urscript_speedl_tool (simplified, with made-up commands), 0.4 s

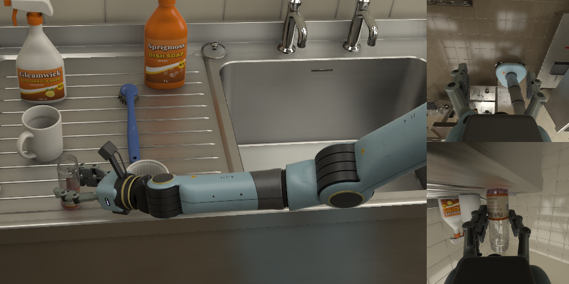R -216 1011 978, -85 33 40, -43 -1 -90, 42. L -45 868 225, 0 100 0, -14 0 99, 104. Camera 1959, 5 67 74, 100 -7 0

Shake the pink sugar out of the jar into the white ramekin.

right: speedl(in_tool([-0.001, 0.001, 0.001, 0.00, 0.00, 0.00]), a=5)
right: rq_move(171)
left: speedl(in_tool([0.000, 0.000, 0.000, 0.00, 0.00, 0.00]), a=5)
left: rq_move(0)
